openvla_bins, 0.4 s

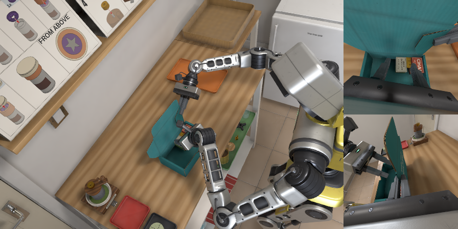R 37 -13 1322, -33 94 -5, -84 -27 48, 4. L 45 95 1284, -37 7 92, 69 -64 33, 54. Base. Camera 1203, -16 -59 -79

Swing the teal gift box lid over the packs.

128 128 128 128 128 128 1 135 112 171 122 118 112 124 128 128 128
